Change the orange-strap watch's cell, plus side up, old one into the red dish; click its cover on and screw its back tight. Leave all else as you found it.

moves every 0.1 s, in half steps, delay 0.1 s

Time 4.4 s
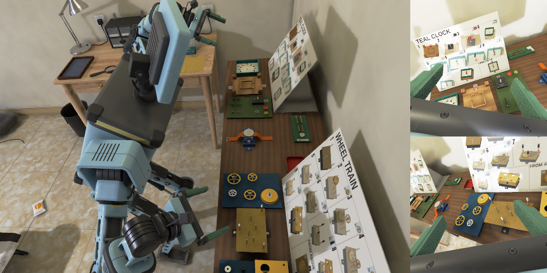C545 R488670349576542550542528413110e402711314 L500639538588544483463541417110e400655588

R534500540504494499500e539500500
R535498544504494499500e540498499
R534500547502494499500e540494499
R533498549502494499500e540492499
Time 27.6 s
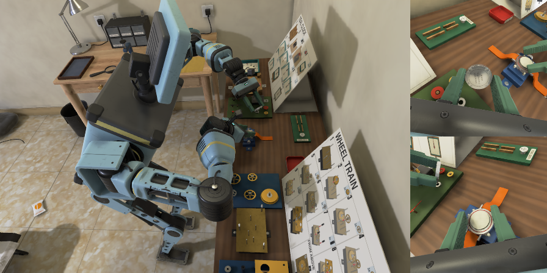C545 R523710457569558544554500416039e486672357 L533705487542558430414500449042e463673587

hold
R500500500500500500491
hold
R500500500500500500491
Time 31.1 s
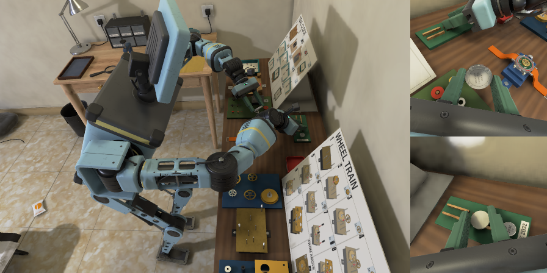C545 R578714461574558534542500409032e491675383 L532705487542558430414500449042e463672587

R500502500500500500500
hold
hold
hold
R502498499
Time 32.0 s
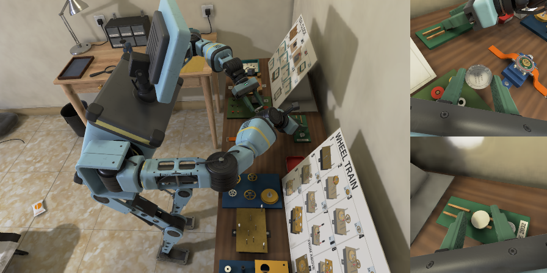C545 R577712461574558534542500409039e491674382 L533705487542558430414500449042e463672587

R446474494498496501500e495476457
R421474491498494501500e494474448
R405476489498492501500e491480441
R399482489499492503500e490482448
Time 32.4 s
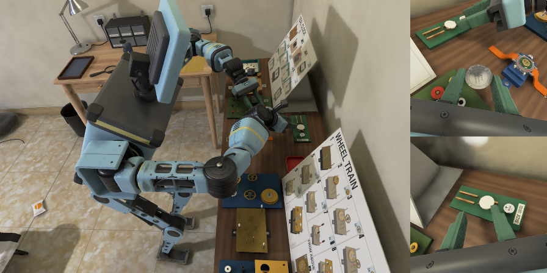C545 R564707460573559536545500411039e490670374 L533705487542557430414500449042e463673587

R396490488499494503500e489490451
R394492489498492501500e488494455
R394502489499492503500e489496463
R403502490499494503500e491496471
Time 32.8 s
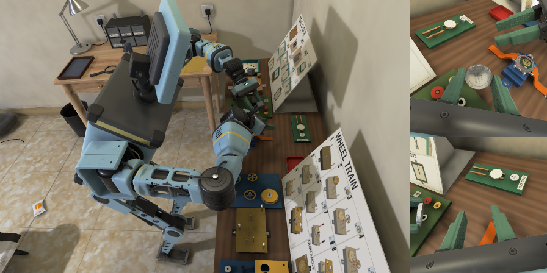C545 R541705458570559540550500413039e488668363 L533705487542558430414500449042e463673587

R415506491499494503500e493502477
R437504493e496502489
R459504495498496501500e497498493
R480500499
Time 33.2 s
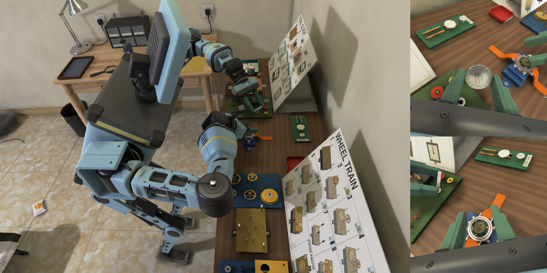C545 R524705457568560542553500415039e486667358 L532705487542558430414500449042e463673587

R494502500
hold
hold
R500504500500500500495
R501508502
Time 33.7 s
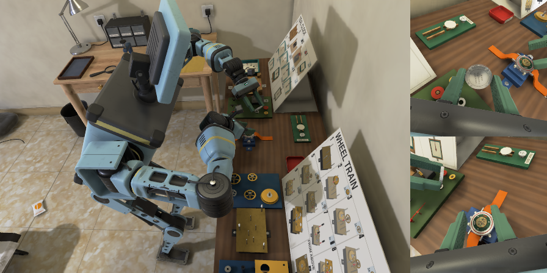C545 R523706457567561542554500416039e486667357 L533705487542558430414500449042e463673587

R501516502501500502495
R501520502501500502495
R502518499500500500496
R500512500
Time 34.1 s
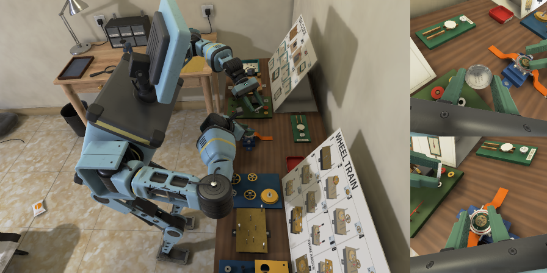C545 R523709457567561543554500416029e486669358 L533705487542558430414500449042e463673587

R500506500
R500504500
hold
hold
R500502500500500500495
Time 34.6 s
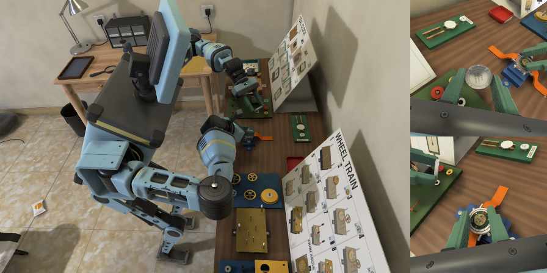C545 R523710457567561543554500416028e486671358 L532705487542558430414500449042e463673587

hold
R500502500501500502495
R499502503501500502495
hold
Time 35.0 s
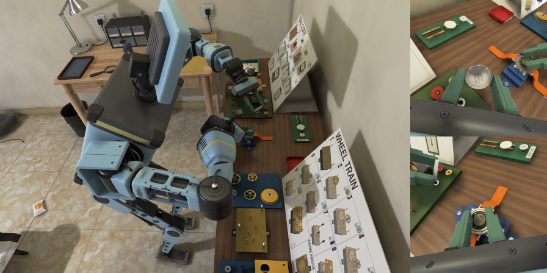C545 R523710457567561542553500415022e486671357 L533705487542558430414500449042e463673587

R500502500500500500495
hold
R500502500500500500495
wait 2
R500498500
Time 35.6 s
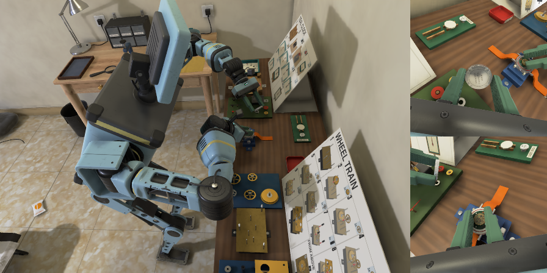C545 R523710457567560543554500416019e486671357 L532705487542558430414500449042e463673587

R502492499
R505484496500502500500
R511480489500506500500e499480496
R526480472500512500500e495480487
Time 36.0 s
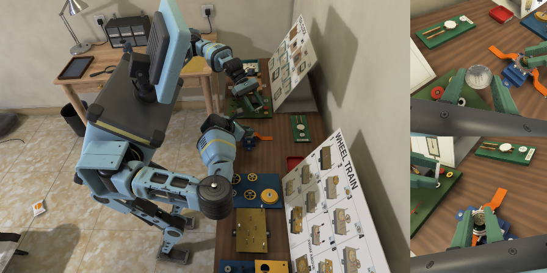C545 R524708456568561542553500415019e486670357 L533705487542558430414500449042e463673587

R542482455499520498500e493486481
R560490439499526498500e491494478
R570496428499532498500e490500476
R576500422501534497500e490502480
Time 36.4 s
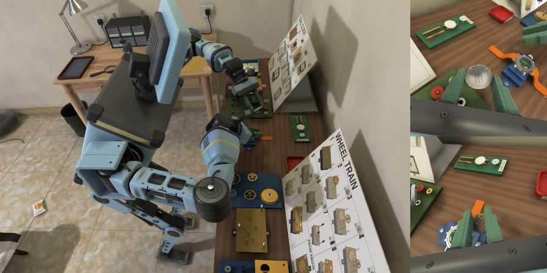C545 R534705445574560530538500408019e484667354 L532705487542558430414500449042e463673587

R574504423501534497500
R574516423499536498500
R573520423499536498500
R568520427501532497500e499512496
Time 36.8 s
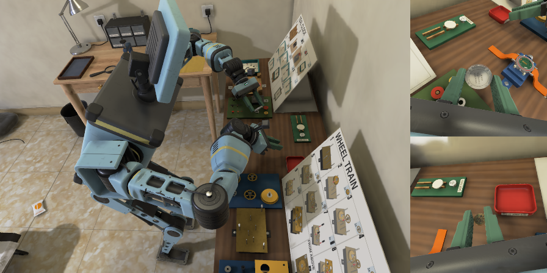C545 R550707428580559510513500401019e483669350 L533705487542558430414500449042e463672587

R561520437501528497500e500510500
R546516453500522500500e501508502
R527510472500514500500e501504502
R512504487
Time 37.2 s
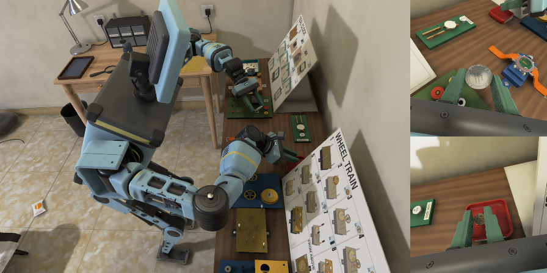C545 R561711415581558495494500400019e483671350 L533705487542558430414500449042e463672587

hold
hold
hold
R500506500
R501512497
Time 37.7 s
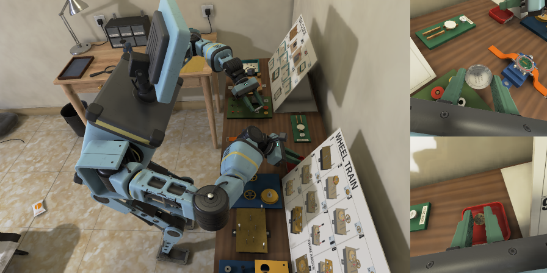C545 R562711414582558494492500400019e483671350 L533705487542558430414500449042e463672587

R501520497
R501526497
R501528497
R501522497
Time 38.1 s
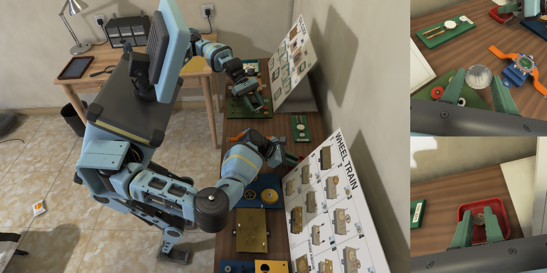C545 R562716414581558494493500400019e483674350 L533705487542558430414500449042e463672587

R501514497
R500506500500500500510
R499506498500500500507
hold
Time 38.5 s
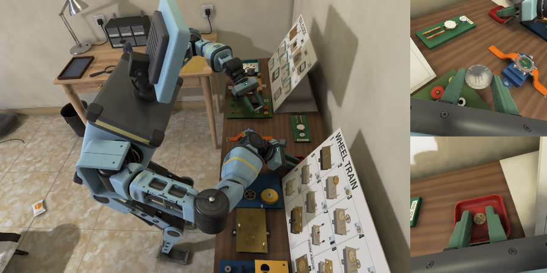C545 R562718413582557494493500400028e482676350 L532705487542558430414500449042e463672587

R500504500
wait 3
R500498500
R500492500
R501480502
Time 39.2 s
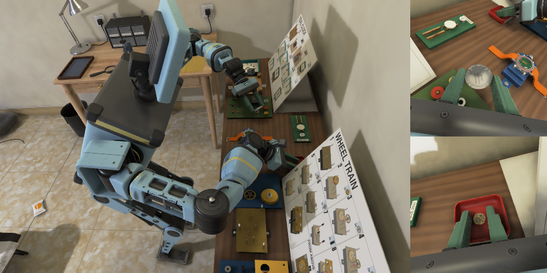C545 R562718413582557494493500400026e482676350 L533705487542558430414500449042e463672587

R502470506500498500506
R508468520500492500500
R513472538500486500500e509480518
R523478562500478500500e515482531
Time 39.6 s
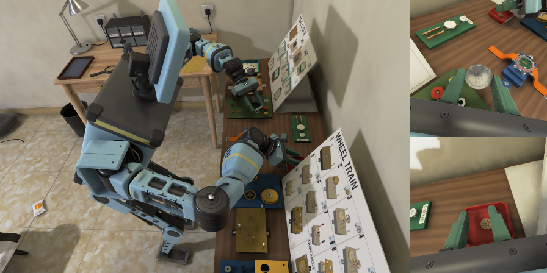C545 R564712416582557497496500400032e483673350 L532705487542558430414500449042e463672587

R528486581500472500500e521492546
R533492592502468499500e521498552
R533498592501468497500e517502553
R531500587501468497500e515504552
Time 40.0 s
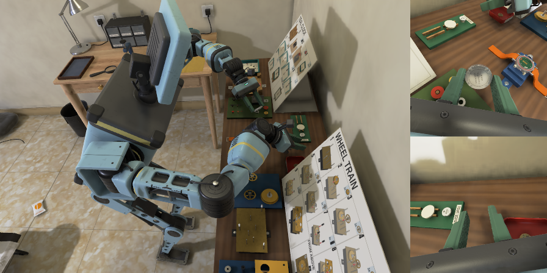C545 R571709434581557514517500402032e487671359 L533705487542558430414500449042e463673587

R527506578502472499500e511506548
R521506556502480499500e509506539
R513502538502486499500e507502527
R505502517
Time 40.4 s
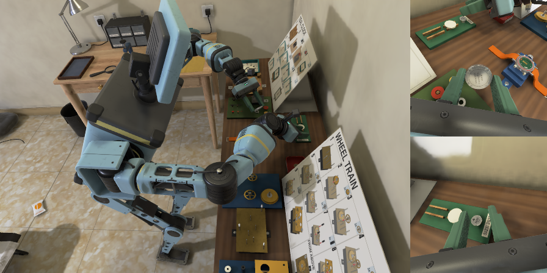C545 R576710448577557528535500406032e490672370 L533705487542558430414500449042e463673587

hold
hold
hold
R500506500500500500496
R501512502
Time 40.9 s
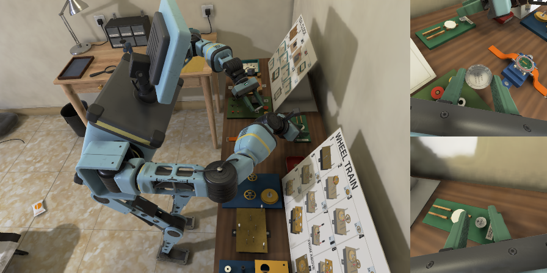C545 R577710450577557530536500407032e490672371 L533705487542558430414500449042e463673587

R501518502
R501518502
R501514502
hold
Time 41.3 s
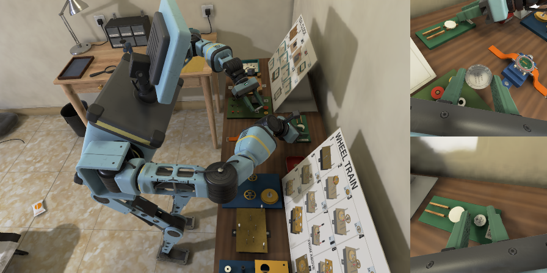C545 R577713450577557530536500407028e490674372 L533705487542558430414500449042e463673587

R500502500
R500500500499500498495
hold
R499500498500500500495
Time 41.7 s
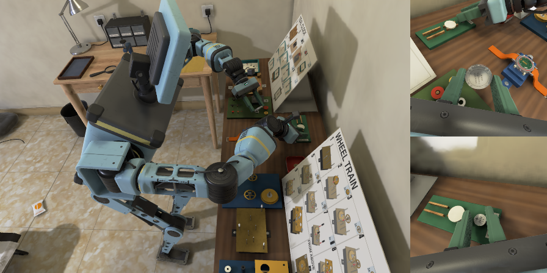C545 R577714450577556530536500407023e490675372 L533705487542558430414500449042e463673587

hold
R500500500500500500495
hold
R500500500500500500495
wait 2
R500496500
R500492500
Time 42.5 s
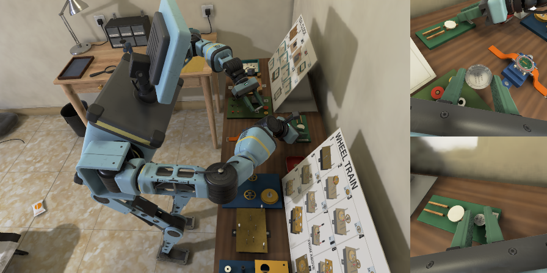C545 R577714450577556530536500407018e490675372 L533705487542558430414500449042e463673587

R496484501
R487478501500498500500
R468476502500496500500
R446478505500494500500
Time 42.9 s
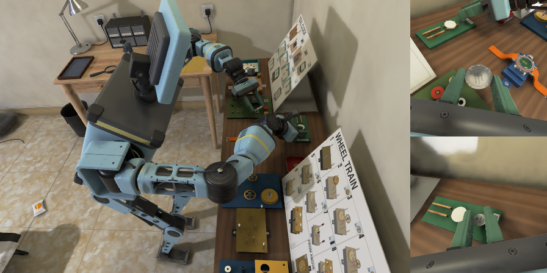C545 R576711450577556531537500407018e490673371 L533705487542558430414500449042e463673587

R423480507500492500500e492482464
R407482510500490500500e489480461
R399488511498490501500e489488463
R399494511498490501500e491496467
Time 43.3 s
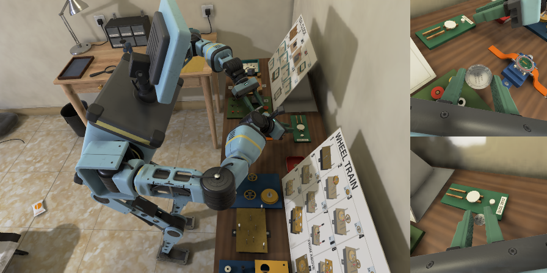C545 R560706452575556535542500409018e488670363 L533705487542558430414500449042e463672587

R398502509500490500500e492502475
R399500511500490500500e493502481
R403508511501490502500e495506487
R415510508501490502500e496506491
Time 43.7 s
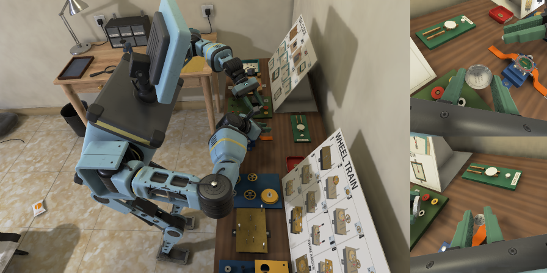C545 R538706455572556540549500413018e486669357 L533705487542558430414500449042e463673587

R438510506498494501500
R461504505498496501500
R480502504
hold
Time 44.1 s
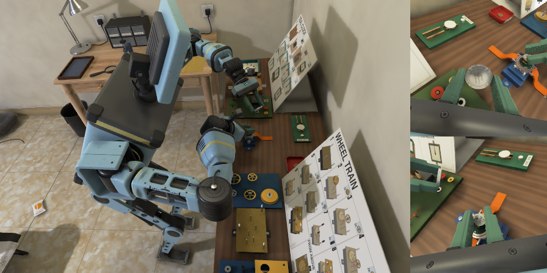C545 R524707456570556544553500415018e486671356 L533705487542558430414500449042e463673587

hold
hold
R503504501
R503510501
R501514502
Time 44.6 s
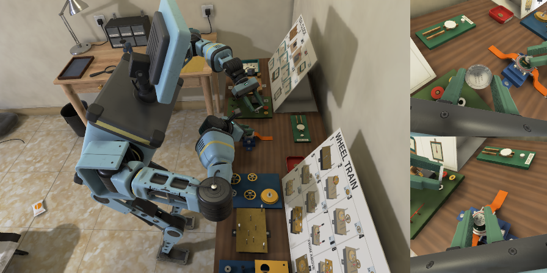C545 R523708457570557544553500415018e486671357 L533705487542558430414500449042e463673587

R501512502502500499500
R501508502
R500506500
hold
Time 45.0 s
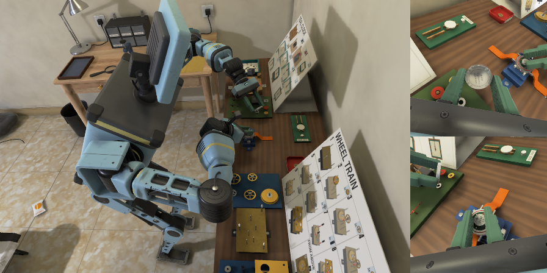C545 R523710457570556544553500415018e486673357 L533705487542558430414500449042e463673587

hold
R500502500498500501510
hold
hold
